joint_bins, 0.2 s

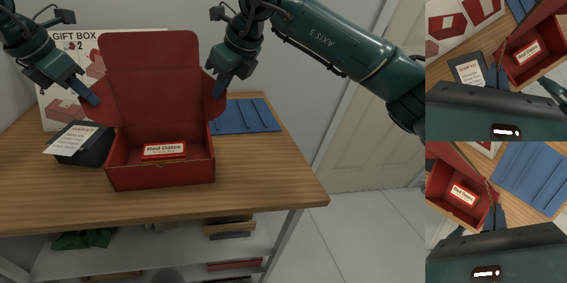R joints 90 34 -66 92 -97 92 18, 544 -113 187, 32 25 -92, 63 -78 1, 2. L joints 90 39 -65 84 -91 90 -5, 567 169 187, 27 -31 -91, -77 -64 0, 2. Torso joints 321. Base. Camera 113 -16 408, 75 -15 -64, -19 -98 0

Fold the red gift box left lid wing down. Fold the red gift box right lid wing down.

132 121 122 136 115 135 179 0 131 128 123 146 113 128 182 0 128 128 128 128
